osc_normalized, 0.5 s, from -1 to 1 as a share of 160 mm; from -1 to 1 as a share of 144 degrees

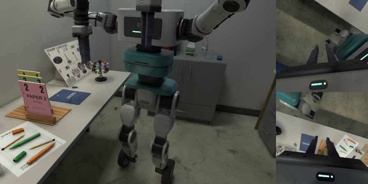R 317 -226 1061, 0 0 -100, 94 34 0, 38. L 307 94 1175, 0 -1 -100, -67 -74 1, 32. Base. Camera 980 380 1313, -81 -38 -44, -44 90 2

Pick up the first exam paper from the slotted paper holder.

[0.000, 0.000, 0.000, 0.000, 0.000, 0.000, 0.41, 0.000, 0.000, 0.000, 0.000, 0.000, 0.000, 0.51, 0.072, 0.000, 0.000]
